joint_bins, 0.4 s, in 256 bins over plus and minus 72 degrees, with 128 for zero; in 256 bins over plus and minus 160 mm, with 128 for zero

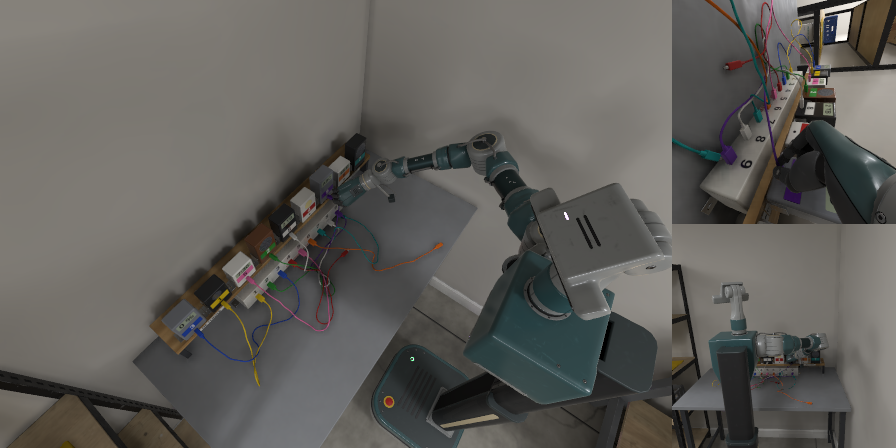R joints 76 53 -109 73 -15 20 33, 664 -245 124, 71 -2 -70, 3 100 1, 0, tips 16 37 125, 17 52 126, 6 46 63, -10 43 56, -22 42 51. Torso joints 814. Base. Camera 226 383 1119, 31 -45 -83, -82 -57 0

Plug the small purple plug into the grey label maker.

128 129 127 131 127 126 129 0 128 124 131 127 132 132 128 128 128 128 128 128 128 128 128 128 128 128 128
